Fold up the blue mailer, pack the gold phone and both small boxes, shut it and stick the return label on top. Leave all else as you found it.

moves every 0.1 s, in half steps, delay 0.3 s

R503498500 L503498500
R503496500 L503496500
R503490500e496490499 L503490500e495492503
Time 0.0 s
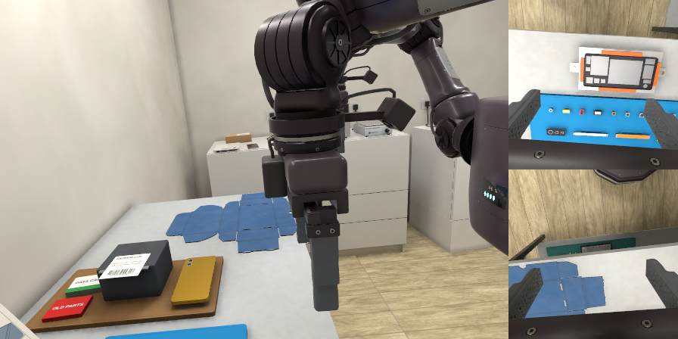C516 R544544430500600500500500400110e611479468 L514553321500600500500500400110e585482292

R503478500e496478499 L503478500e496480502
R503468500e496468499 L503468500e496470502
R503462500e495462496 L503462500e496464505
R501452498e498456493 L503454500e496460507
R501448498e498454490 L501448498e498458509
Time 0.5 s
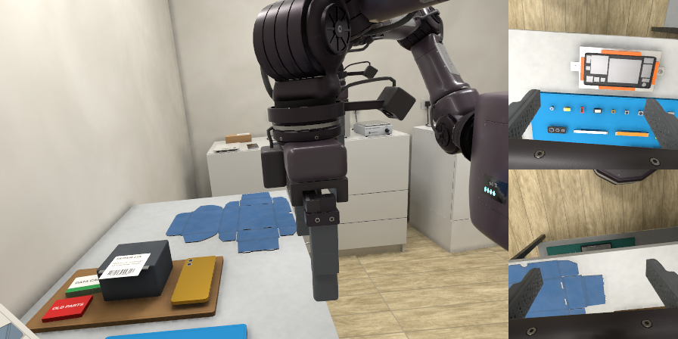C516 R545541430500600500500500400110e611477468 L514550321500600500500500400110e585480292

R503454500e497456495 L501452498e496458507
R503458500e496458499 L503458500e495460503
R503460500e494460500 L503460500e496460502
R503458500e494460498 L503458500e496460502
R503456500e495458496 L503458500e496460505
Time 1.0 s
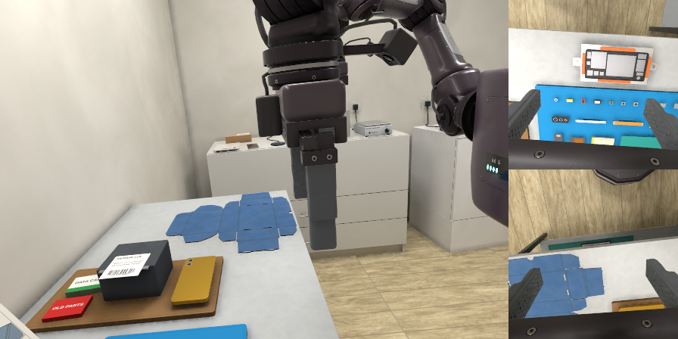C516 R545528430500600500500500400110e612466467 L514537321500600500500500400110e585469293

R501458498e494458498 L503460500e496460502
R503460500e496458499 L503458500e496460502
R503458500e497458497 L503456500e495460503
R503458500e496458499 L503458500e495460503
R503458500e494458498 L503460500e495460503
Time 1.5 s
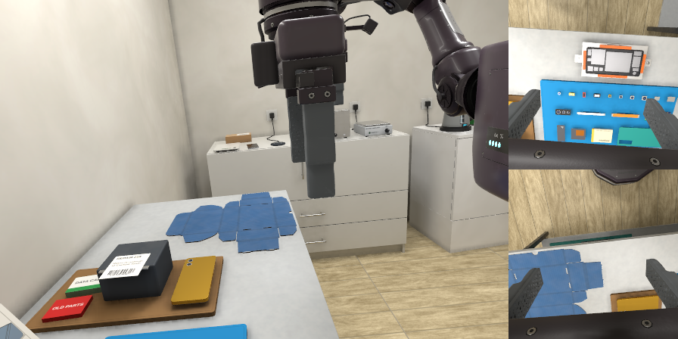C516 R544517430500600500500500400110e611454467 L514526321500600500500500400110e585457293

R503456500e494458498 L501458498e495460503
R501456498e494458498 L503456500e496460505
R501460498e494458498 L503458500e497460503
R503458500e497458497 L503458500e496460502
R504458501e497458497 L503458500e495460503
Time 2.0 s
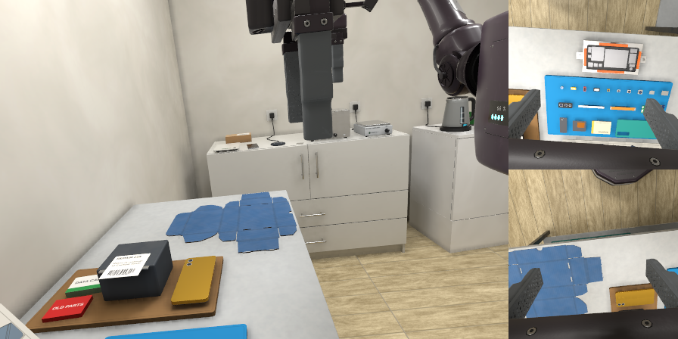C516 R544505430500600500500500400110e612443467 L514514321500600500500500400110e585446293

R503456500e495458496 L503456500e496460505
R503458500e494460498 L503458500e496460505
R503460500e494460498 L503460500e496462502
R503464500e494462500 L504464498e494464500
R503472500e491464505 L504472498e493466496
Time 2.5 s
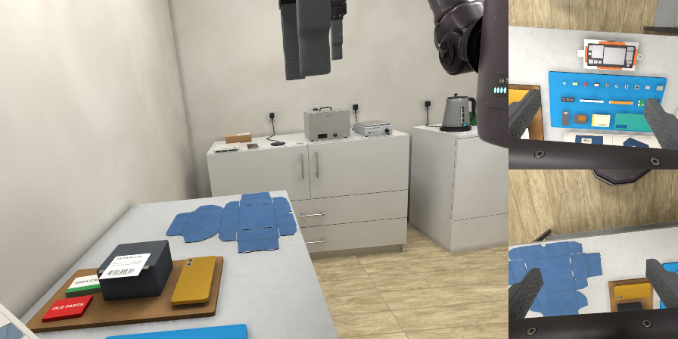C516 R544495431500600500500500400110e612431467 L514504321500600500500500400110e585434293

R503482497e492476504 L503482500e493478499
Le495492503
R503498500
hold
hold
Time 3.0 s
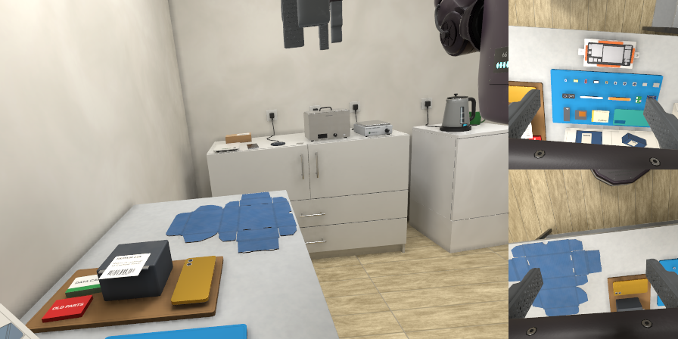C516 R544487430500600500500500400110e611422468 L514496321500600500500500400110e585425292

hold
B500498500
B501493500
B503486500
B505478501
B507471501
B508464501
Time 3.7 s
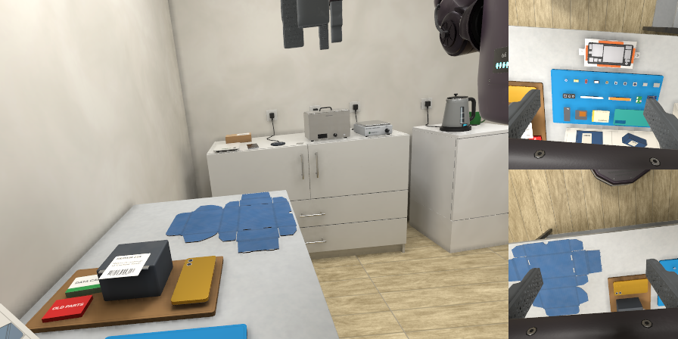C516 R544487431500600500500500400110e611422470 L514496322500600500500500400110e585425293

B510458501
B511453501
B511448501
B512444502
B513442502
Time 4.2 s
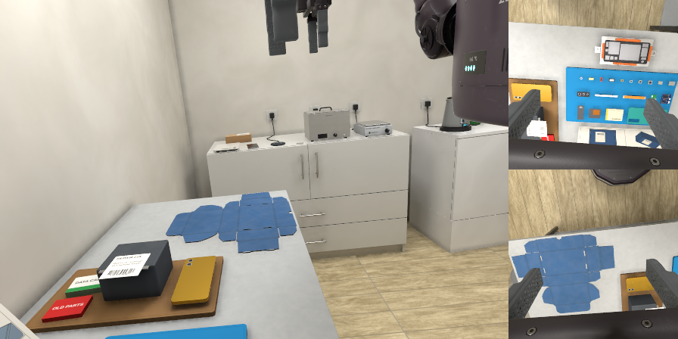C516 R540487448500600500500500400110e607422486 L510496339500600500501500400110e581425310

B513440501
B514438501
B514438502
B514439502
R503498500 B513441502
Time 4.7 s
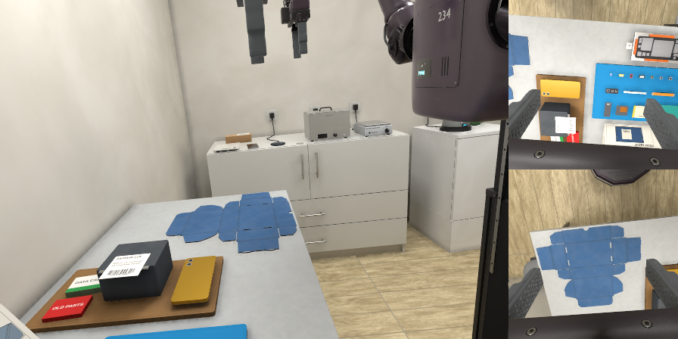C516 R533487478500600500501500400110e599422517 L503496369500600500501500400110e575425340

B512444501
B511448501
B511452501
B510457502
B508462501
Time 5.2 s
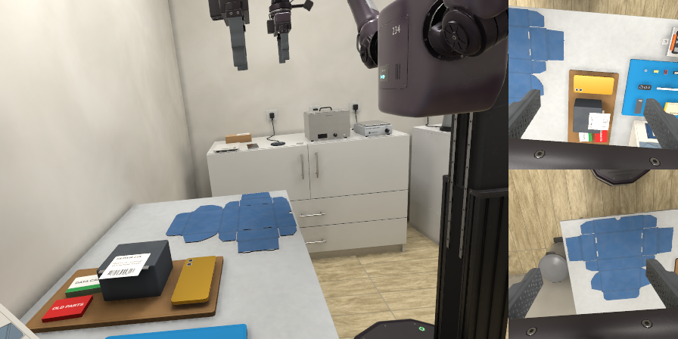C516 R524487511500600500502500400110e591422550 L495496402500600500502500400110e568425373

B507469501
B506476501
B504484500
B502491500
hold
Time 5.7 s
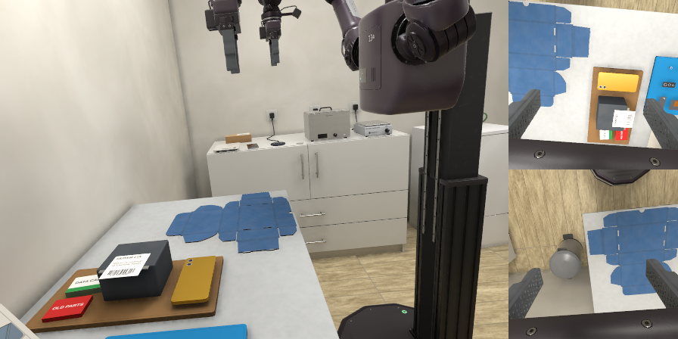C516 R519487534500600499502499400110e585422572 L490496424500600500502500400110e563425395

hold
hold
hold
hold
hold
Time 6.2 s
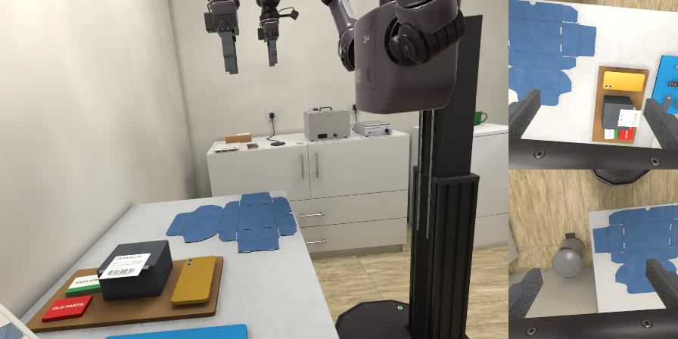C516 R518487538500600500502500400110e584422576 L489496428500600500502500400110e561425400

R503500503
R502498504499500502500
R500498513497502503500
R498498521497504503500
R497498529495504503500e511506512
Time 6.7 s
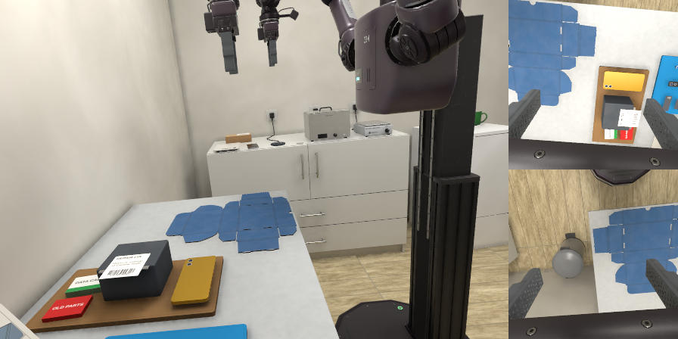C516 R518487538500600500502500400110e584422577 L489496428500600500502500400110e561425400

R495500537493504505500e520508517
R495502543492506506500e522514524
R494504547491506508500e521520528
R495508553489506509500e523524532
R496514557488506508500e526526535
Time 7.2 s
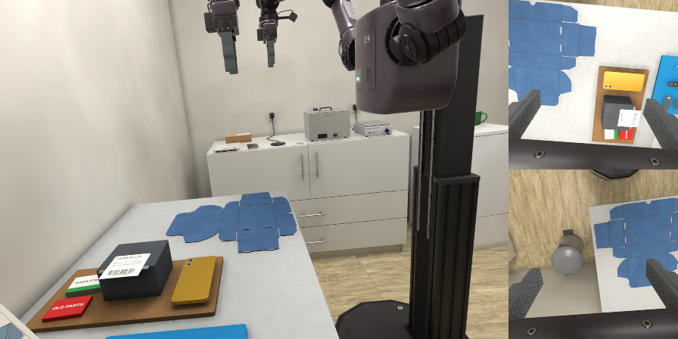C516 R516487544497600495499495400110e587424581 L489496428500600500502500400110e561425400

R496520557486506507500e524532536
R496524557485506508500e526538538
R498532556484504510500e526544540
R500542550482502509500e523550541
R498550543482502509500e521556541
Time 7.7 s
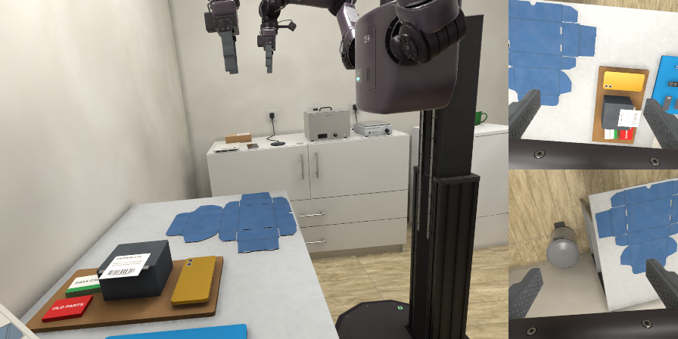C516 R514490559489598484494484401110e595432590 L489496428500600500502500400110e561425400

R497558534482500509500e516560540
R492564525481500510500e511568540
R482572519481506510500
R474578509482512509500
R469582497485512506500e483586533
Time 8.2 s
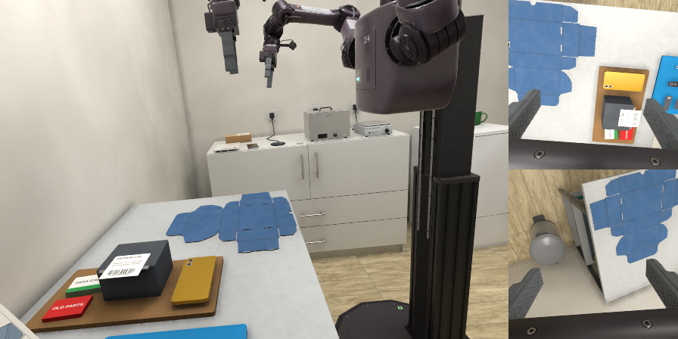C516 R513503572481593468495466406110e602447602 L489495428500600500502500400110e561425400

R464584478488508505500e473588529
R461586459488504505500e464584522
R458584441491502505500e452582514
R458580426493500505500e441578508
R461574412495496503500e433570499
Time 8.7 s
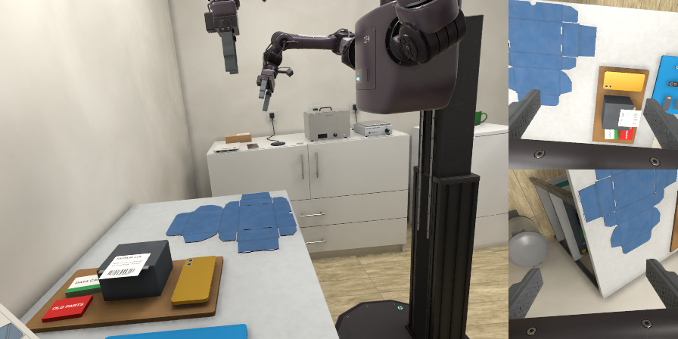C516 R504525574472585455491451414110e600469611 L489496428500600500502500400110e561425400

R463568404499492504500e426560492 Le493500505
R467564399503490503500e422546487
R470552396506488505500e417536480
R477548397510486506500e417526474
R483544402513486506500e416518469
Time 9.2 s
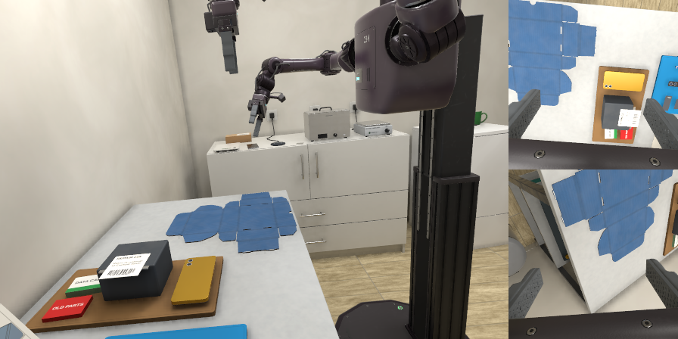C516 R493547553471580448495445417110e585488612 L489495428500600500502500400110e561425400

R487538410516486509500e417506465
R490534421518486510500e426498464
R493530431519486511500e428486461
R494526442521486512500e434478460
R492522454522488514500e440476460
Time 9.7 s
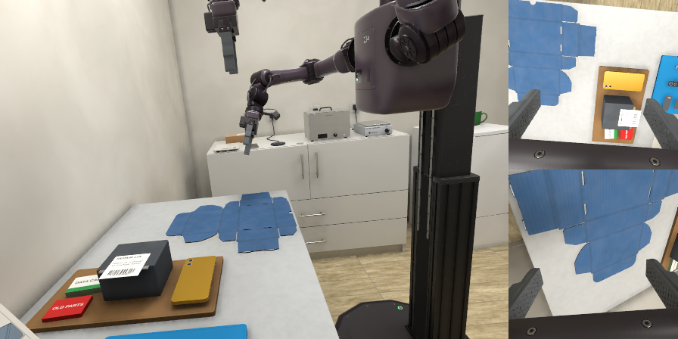C516 R486561526473584453509454412110e563494605 L489496428500600500502500400110e561425400

R491520467524488515500e445472459
R492516475521490515500e454470461
R490512484521492515500e458472462
R489508491520492514500e463472463
R488504495518492513500e469474466
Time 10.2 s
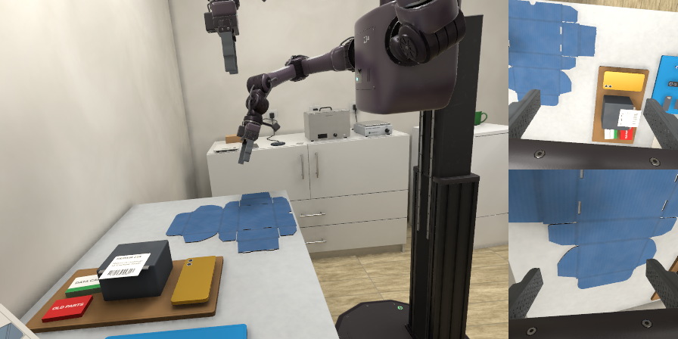C516 R483568512468589467525474407110e546488595 L489496428500600500502500400110e561425400

R490502499517494511500e475474468
R492502504515496510500e479476472
R492500504512496510500e486484480
R495498503509496508500e489490485
R497500503506498505500
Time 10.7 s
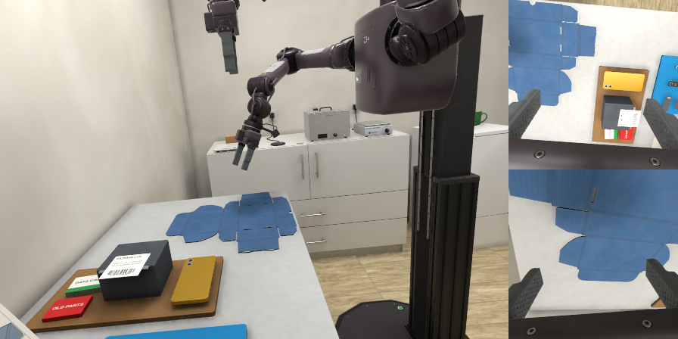C516 R479571509459589479533493406110e537480586 L489496428500600500502500400110e562425400

hold
hold
hold
hold
hold
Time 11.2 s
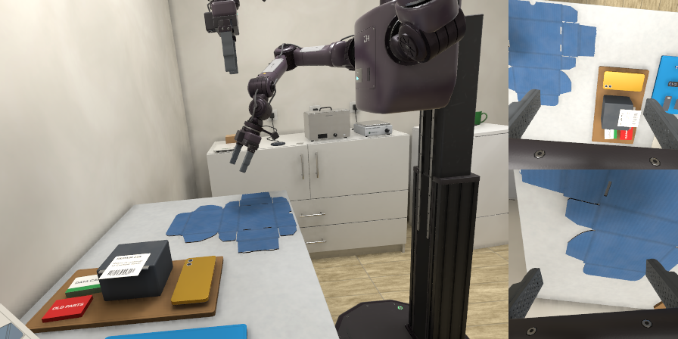C516 R477571510453587486536504407110e535478583 L489496428500600500502500400110e561425399

R504496498
Re497496495
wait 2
R503498500500500500493 L503500500500500500495
R502502501 L502512504500502503500
R502508501500500500474 L501530508500504506482
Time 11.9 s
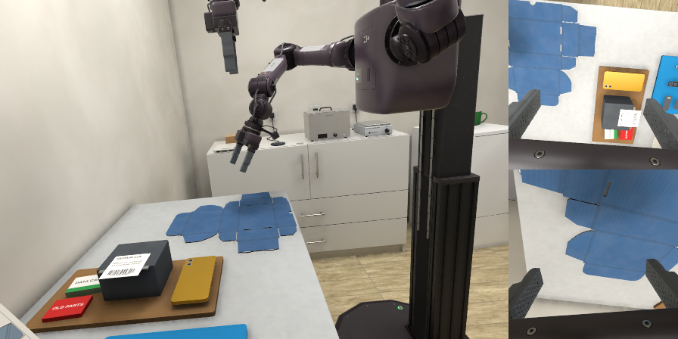C516 R477571510454587486536504407110e535477583 L489496428500600500502500400110e561425400

R503516500 L497558513501506511500
R501522498500500500467 L493580520501508514471
R501526498 L492592525501510517500
R502526501502500501475 L491596529503512518485e462560458
R503526503 L490598531503512518500e455572460
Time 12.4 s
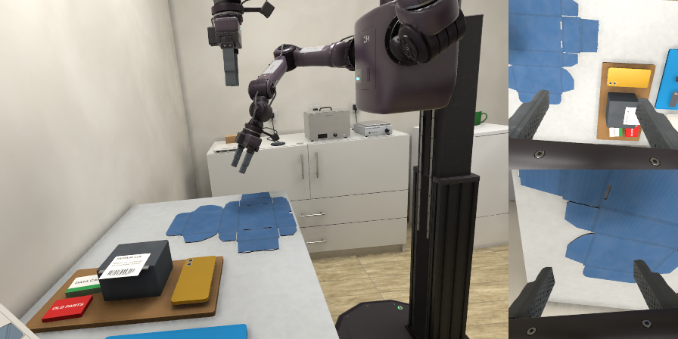C516 R478574510454588486536504407077e535478582 L488505430494600500499500400085e560428395

R503528500500500500475e492510491 L491598529500512518485e455574470
R503526500 L491596529500512518500e456574478
R503526500500500500478 L490594531503512518485e461564488
R503526500 L490596531503512518500
R502524501499500502489 L491596529500512518485e463558503
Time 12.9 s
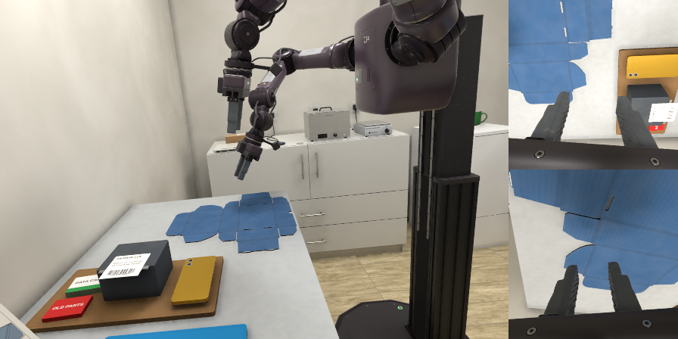C516 R477581510454588487536505407025e533482581 L485532438479598502488500401049e551444384

R502518501 L493596530500512518500e462576502
R502510501 L491596532502512520488
R503504500 L490598528500510518500
L490596528501510517493
L493594523501510514500
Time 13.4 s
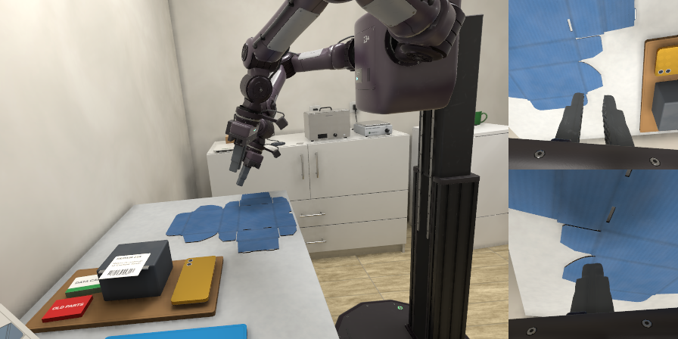C516 R477588510453587486536505407000e532485580 L482559447463593507477498403013e541461382

L497588513499508510500e484570510
L500568506500504506500e492566501
L502542501
L501520498
hold
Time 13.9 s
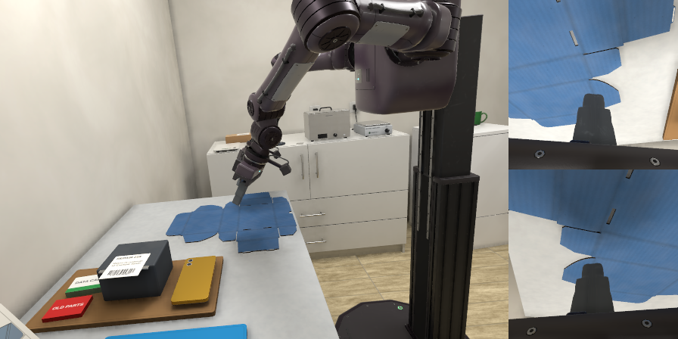C516 R477588510453587486536505407000e532485580 L480584453453588510470495405000e534479386

hold
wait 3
L503496500
hold
hold
hold
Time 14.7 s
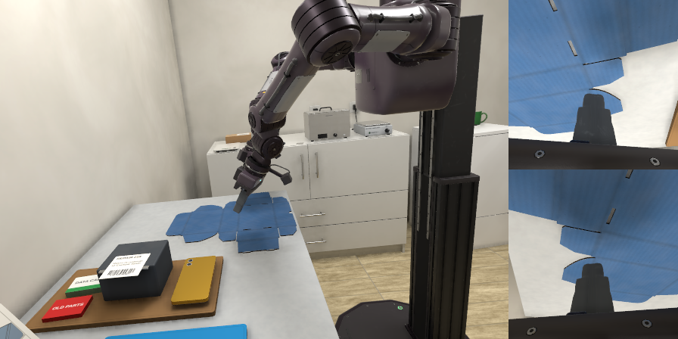C516 R477588510453587486536505407000e533485580 L479588452452587511470495405000e534484385

R500516500 L500518500
R499538502 L500538500
R497558503 L497558500
R496564502e490536478 L496564502
R497550500e491530479 L499552502
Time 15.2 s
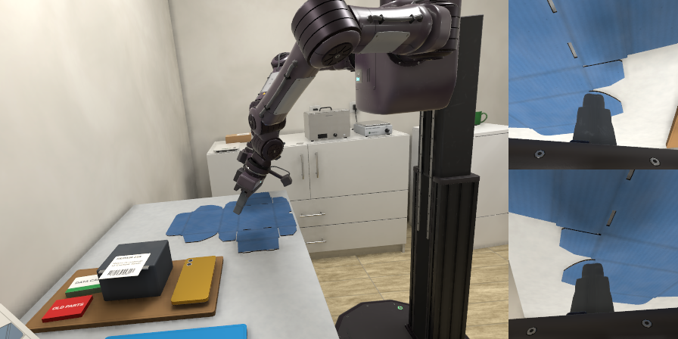C516 R477591510453587486536505407000e532486579 L479591452453587511470496405000e534485386

R501530498500498500500e498526490 L500532500
R503520500e503524497 L504520498e503526500
R503516503e503522497 L506514500e505526497
Re501514498 L503508500e503516500
L503508500
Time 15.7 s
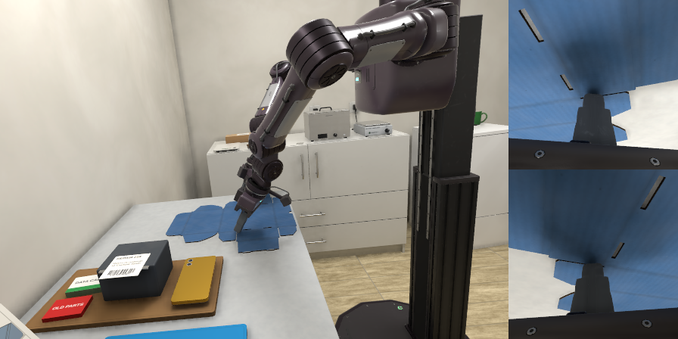C516 R476604510454588486536505407000e531494576 L478604453453587511470495405000e532494390

hold
hold
R514506502 L514506499
R530506502 L528504500
R551506501 L551504501
R568506503 L567506501
